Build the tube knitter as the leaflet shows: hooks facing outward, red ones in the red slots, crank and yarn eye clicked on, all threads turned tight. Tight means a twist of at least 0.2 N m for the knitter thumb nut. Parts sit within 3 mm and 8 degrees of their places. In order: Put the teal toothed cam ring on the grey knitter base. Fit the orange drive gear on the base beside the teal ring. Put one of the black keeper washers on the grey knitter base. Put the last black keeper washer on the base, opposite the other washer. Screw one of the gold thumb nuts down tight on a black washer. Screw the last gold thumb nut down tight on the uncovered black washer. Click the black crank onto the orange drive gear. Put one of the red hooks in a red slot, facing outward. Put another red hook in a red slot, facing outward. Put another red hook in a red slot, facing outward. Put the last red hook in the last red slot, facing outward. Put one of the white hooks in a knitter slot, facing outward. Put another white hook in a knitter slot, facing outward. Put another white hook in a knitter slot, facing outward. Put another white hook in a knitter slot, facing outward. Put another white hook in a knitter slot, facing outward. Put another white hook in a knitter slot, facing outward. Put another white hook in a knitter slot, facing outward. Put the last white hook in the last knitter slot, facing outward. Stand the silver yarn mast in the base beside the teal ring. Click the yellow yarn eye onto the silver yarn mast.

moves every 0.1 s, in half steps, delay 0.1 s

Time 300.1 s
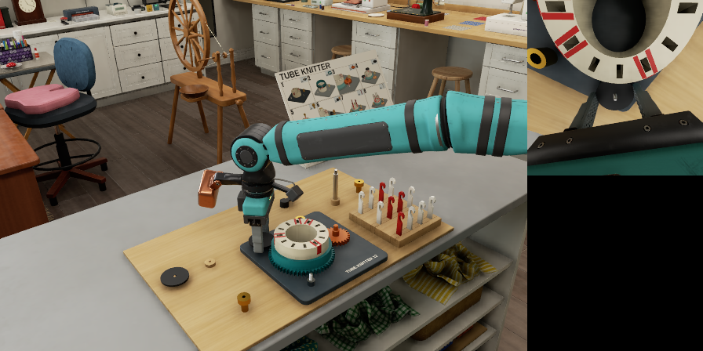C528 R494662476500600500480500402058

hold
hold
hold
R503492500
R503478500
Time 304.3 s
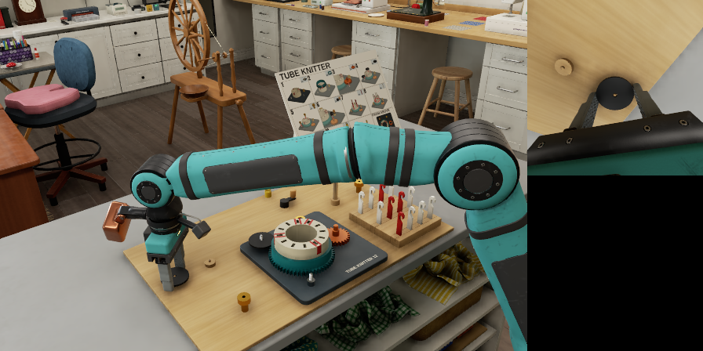C528 R447666453500600500480500402059

R542462494500474500500
R577458488499452502500
R615456481500428503500
R639456478500412503500
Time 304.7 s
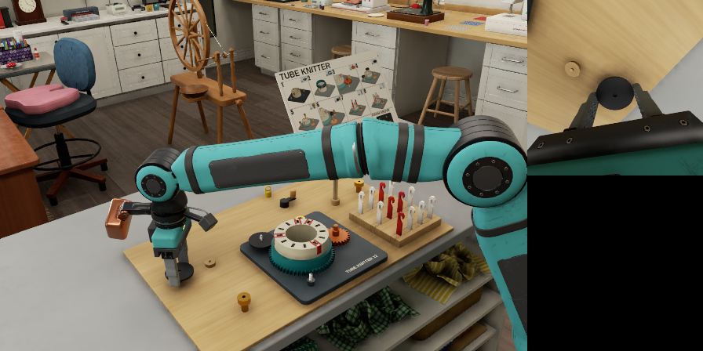C528 R457660451500600500503500400059

R653458477500404500500
R657460475501400498500
R657460475501398498500
R658460474501398498500
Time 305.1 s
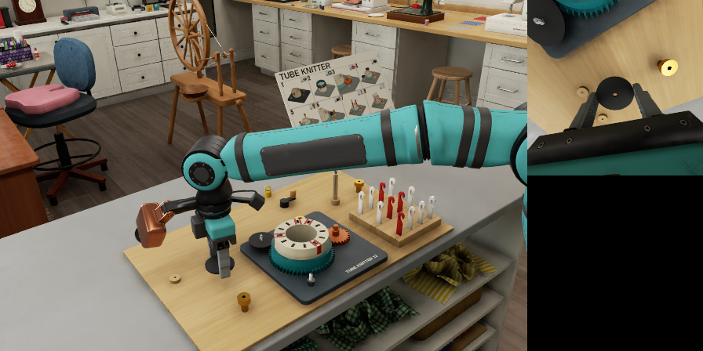C528 R482653447499600500556501417059

R657460475498400499500
R654462475498402499500
R639470478498412499500
R618482481501426498500
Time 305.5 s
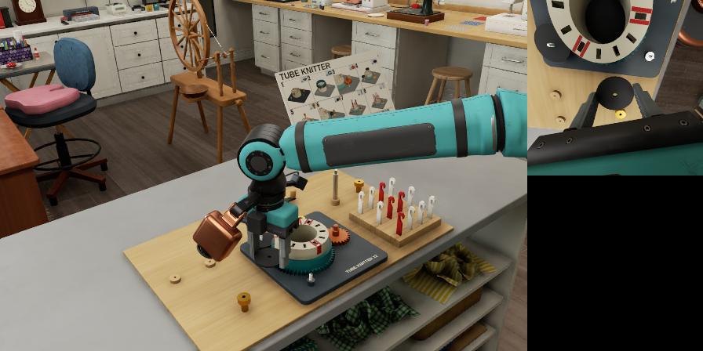C528 R507648443499600500591501460059

R584514486501448498500
R552542492501466498500
R525552495
R510546498
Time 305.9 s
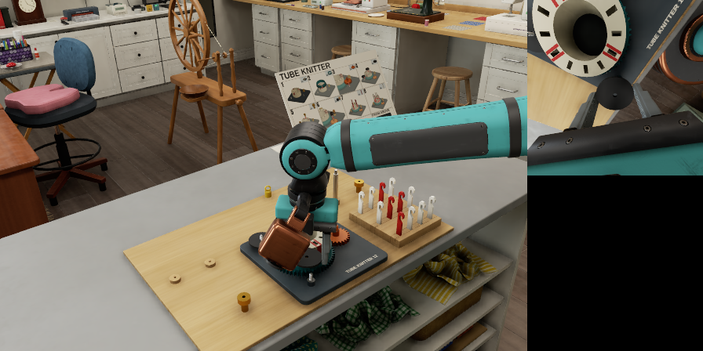C528 R517651441499600500598501482059

R504526498
R504512498
hold
hold
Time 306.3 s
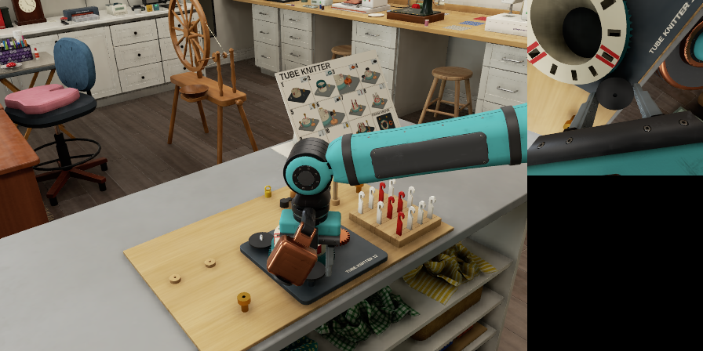C528 R518656441500600500599501484059

hold
R503504500
R504510501
R504520501
R503524500
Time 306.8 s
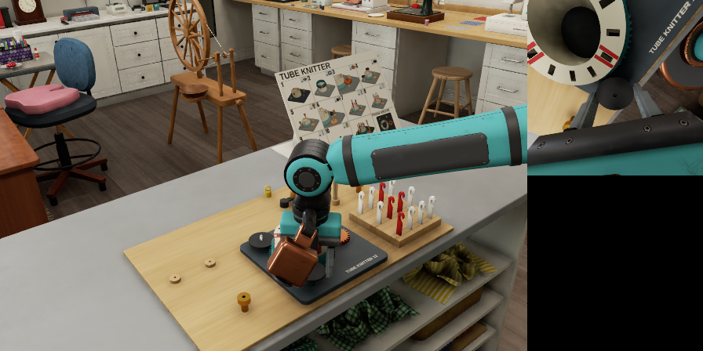C528 R518658441499600500599501484059

R503524500
R503520500
hold
hold
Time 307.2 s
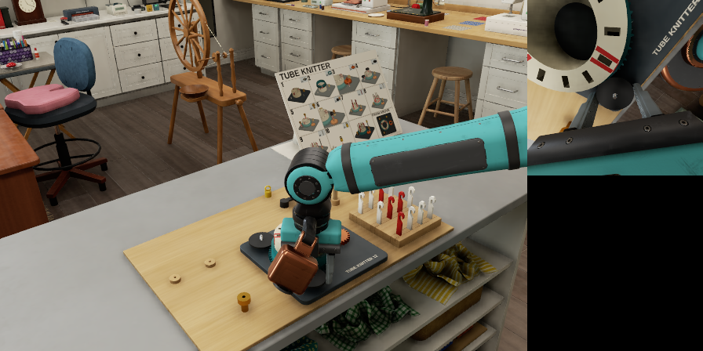C528 R518661441500600500599501484059

hold
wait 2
R501500498498500499511
hold
hold
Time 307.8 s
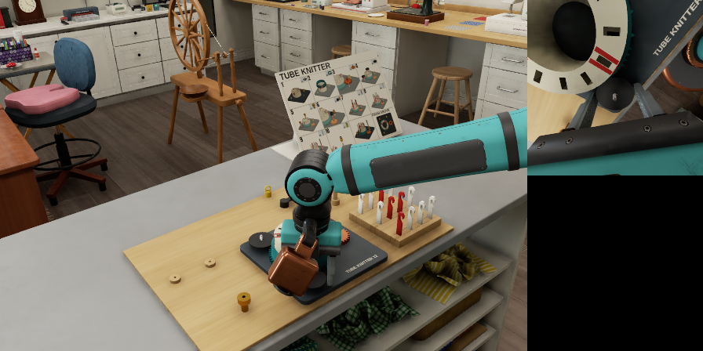C528 R518662441500600500599500484070

hold
R503484500
R503464500
R500436500
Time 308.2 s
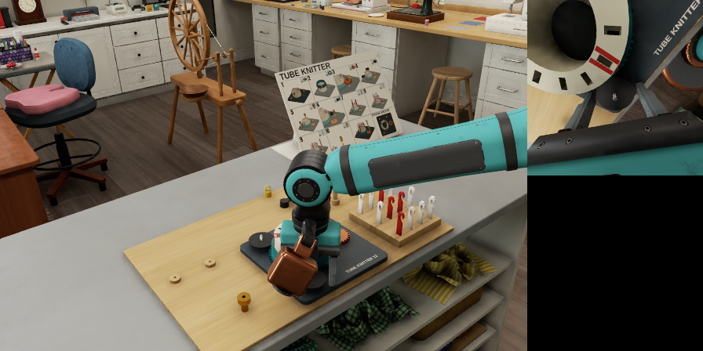C528 R518661441500600500599500484070

R498412499502498501500
R482412493500490500500
R458438482500480500500
R421478468500466500496
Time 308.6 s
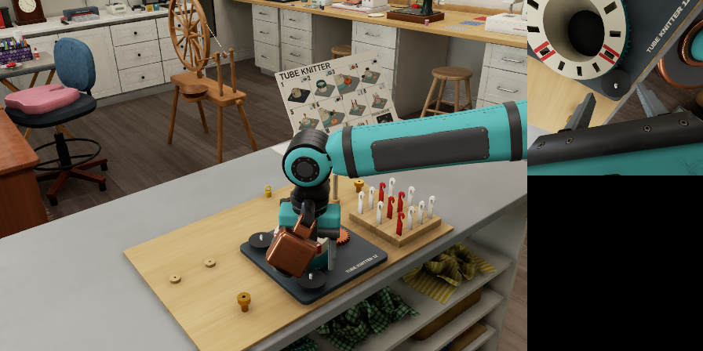C528 R516647440500600500599500488070

R385512455500452500500
R366532450500444500496
R366538447500444500500
R391538455499454502496
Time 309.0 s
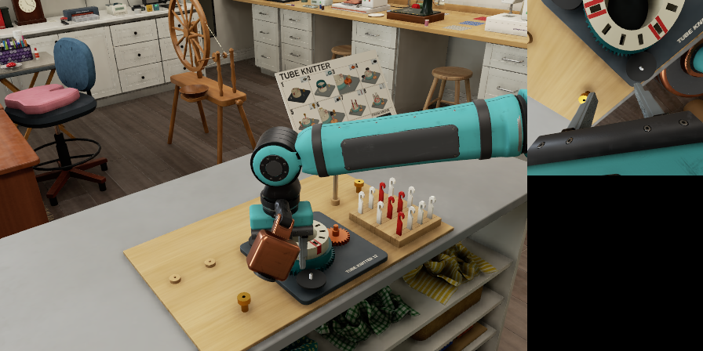C528 R495651433500600500599500517063

R426532470499468502500
R459522483500480503496
R482512493
R495502496500496503496
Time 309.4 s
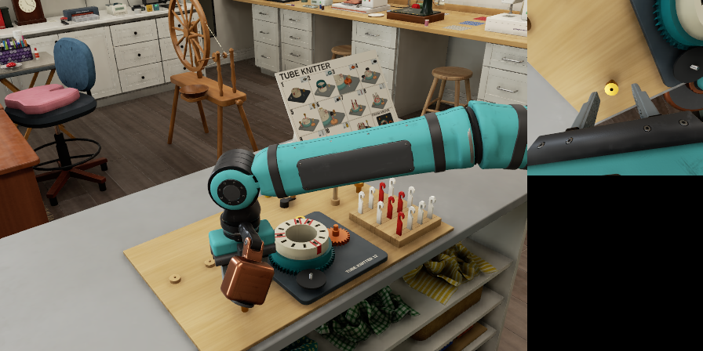C528 R485655429500600500595500531055

R501500498500500500500
R503498500500500500496
hold
R503498500500504500497
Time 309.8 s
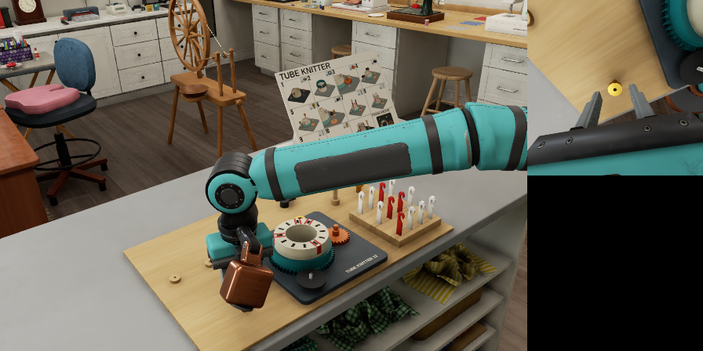C528 R485656429500600500595500532047

R503502500500516500500
R503508500500528500500
R503520500500528500500
R503530500499522502500
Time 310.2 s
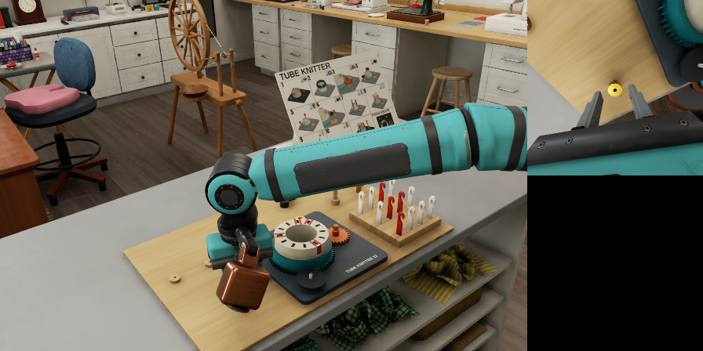C528 R485657429500600500597500523044

R503528500
R503518500500504500494
hold
R501500498500500500494
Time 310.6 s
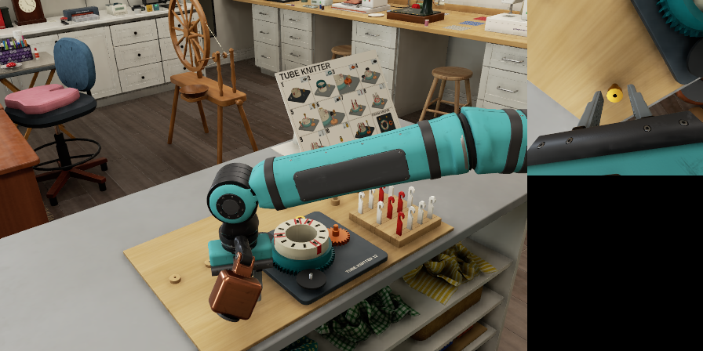C528 R485661429500600500599500516038

hold
R503498500500500500494
hold
R502496501500500500494
